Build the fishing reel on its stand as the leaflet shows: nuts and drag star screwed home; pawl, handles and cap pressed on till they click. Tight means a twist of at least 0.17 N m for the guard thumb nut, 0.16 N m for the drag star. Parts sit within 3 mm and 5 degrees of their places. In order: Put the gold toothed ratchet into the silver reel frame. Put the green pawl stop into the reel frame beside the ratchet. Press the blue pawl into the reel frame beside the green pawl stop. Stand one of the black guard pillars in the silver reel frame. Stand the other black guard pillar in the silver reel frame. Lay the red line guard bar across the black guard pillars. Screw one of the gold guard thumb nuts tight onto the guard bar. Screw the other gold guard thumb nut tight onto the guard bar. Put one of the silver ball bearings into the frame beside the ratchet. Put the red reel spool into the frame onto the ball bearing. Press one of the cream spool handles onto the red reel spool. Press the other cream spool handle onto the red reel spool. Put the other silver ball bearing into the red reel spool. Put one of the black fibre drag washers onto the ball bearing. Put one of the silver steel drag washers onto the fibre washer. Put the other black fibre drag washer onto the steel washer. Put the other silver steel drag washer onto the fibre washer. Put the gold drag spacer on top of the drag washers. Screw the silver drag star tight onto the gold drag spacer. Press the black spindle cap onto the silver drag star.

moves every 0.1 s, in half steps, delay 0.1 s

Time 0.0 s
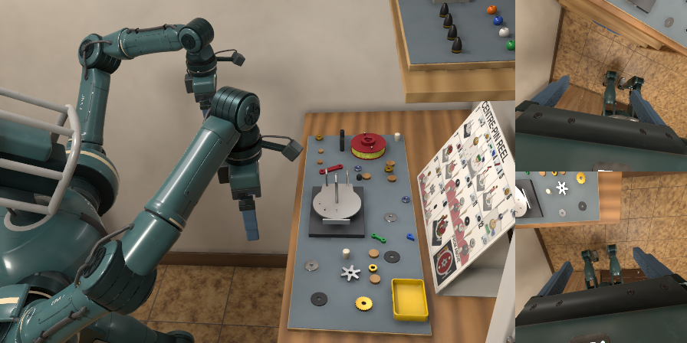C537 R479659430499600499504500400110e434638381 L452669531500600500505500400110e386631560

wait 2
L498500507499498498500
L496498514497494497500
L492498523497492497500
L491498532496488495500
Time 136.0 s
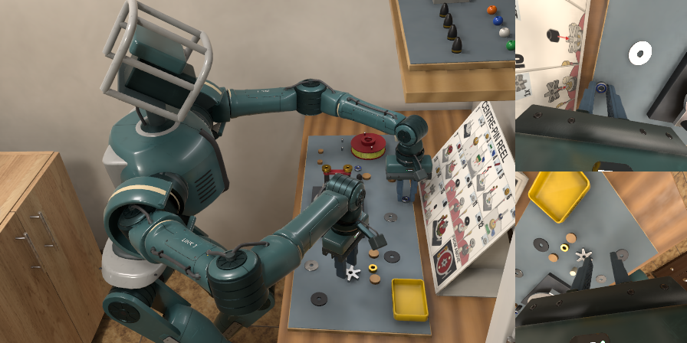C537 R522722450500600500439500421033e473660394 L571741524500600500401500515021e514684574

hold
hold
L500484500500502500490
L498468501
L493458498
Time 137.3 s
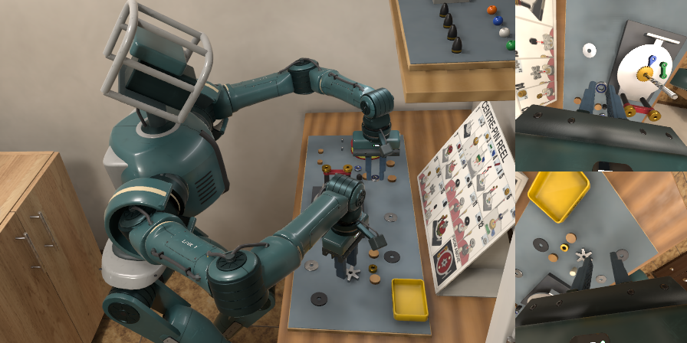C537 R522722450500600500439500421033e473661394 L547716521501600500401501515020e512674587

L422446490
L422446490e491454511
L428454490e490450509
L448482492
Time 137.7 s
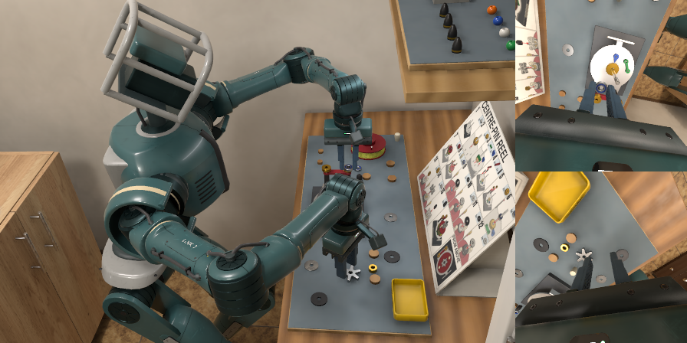C537 R522722450500600500439500421033e473660394 L531705519501600500401501515020e510667590

L470512496
L489516499
L498504499501500502500
hold
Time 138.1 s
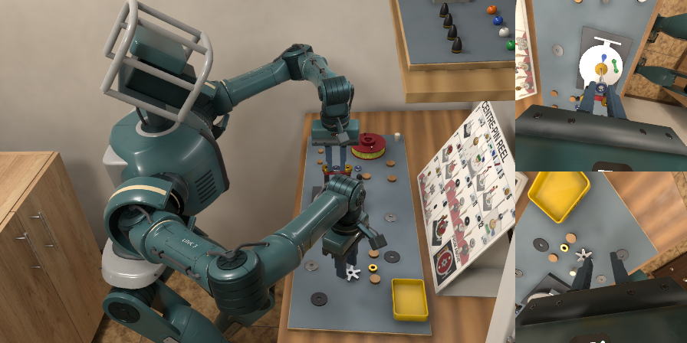C537 R522722450500600500439500421033e473660394 L525705518500600500401500515020e509665591

L500500500
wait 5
L500502500
L501508498
L501512498
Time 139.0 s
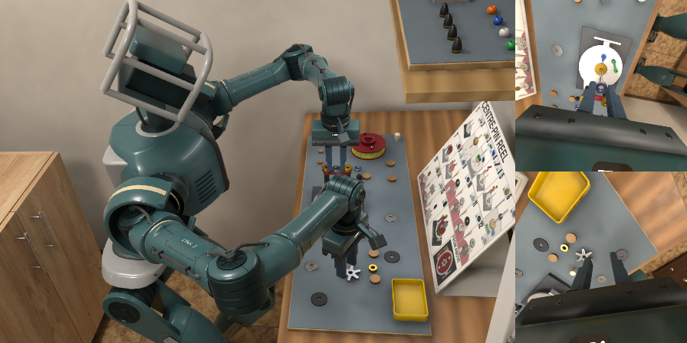C537 R522722450500600500439500421033e473660394 L525706518499600500401499515020e509666591

L502512499
L500510500
L500510500
L500510500
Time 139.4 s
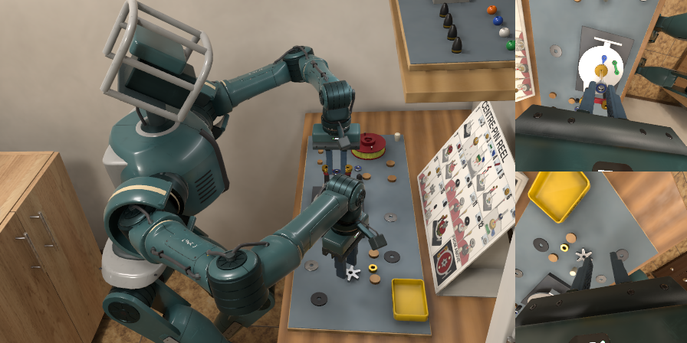C537 R522722450500600500439500421033e473660394 L525708518499600500401499515020e510667591

L500510500
hold
hold
L500518500
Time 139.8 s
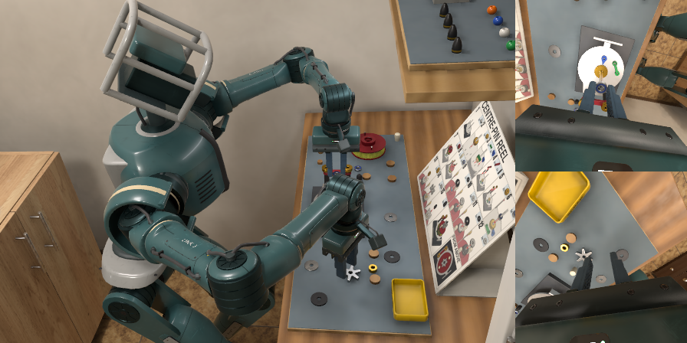C537 R522722450500600500439500421033e473660394 L525710518499600500401499515020e510668591

L501538502
L501556502
L500564500
L500560500
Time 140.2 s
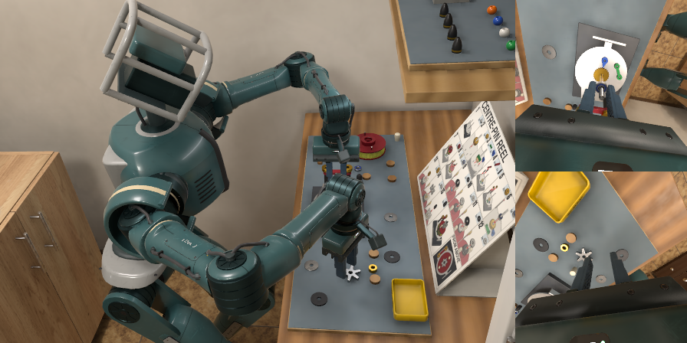C537 R522722450500600500439500421033e473660394 L525721518500600500401500515020e510673592

L501550502e499520504
L501536502e499506502
L501522502500500500514e500508500
L502510501502500499510e501506498
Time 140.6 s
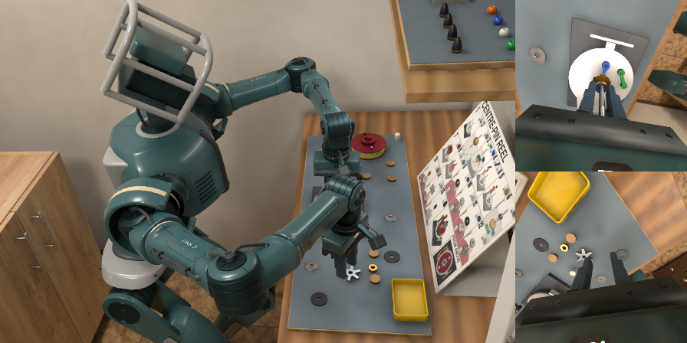C537 R522722450500600500439500421033e473661394 L525729518499600500401499515025e510677593

L500504500
hold
hold
hold
L500484500
